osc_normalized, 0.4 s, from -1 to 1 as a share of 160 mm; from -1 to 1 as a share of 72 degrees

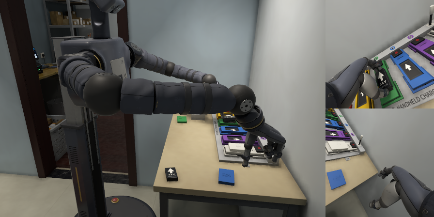R 671 -261 982, 0 -1 -100, 82 57 0, 79, tips 15 0 125, 24 93 126, 6 94 126, -10 40 66, -21 39 60. L 597 316 883, 10 -11 -99, -99 -13 -8, 58, tips 15 -9 125, 24 -81 125, 7 -81 125, -10 -42 56, -22 -41 51. Base. Camera 561 -880 1346, -26 90 -34, 96 27 -1

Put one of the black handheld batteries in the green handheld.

[0.000, 0.000, 0.000, 0.000, 0.000, 0.000, -0.66, 0.000, 0.000, 0.000, 0.000, 0.000, 0.000, 0.000, 0.000, 0.000, 0.000, 0.000, 0.000, 0.000, 0.000, 0.000, 0.007, 0.020, -0.019, 0.021, 0.001, -0.007, 0.10, 0.000, 0.000, 0.000, 0.000, 0.000, 0.000, 0.000, 0.000, 0.000, 0.000, 0.000, 0.000, 0.000, 0.000, 0.000, 0.000, 0.000, 0.000]
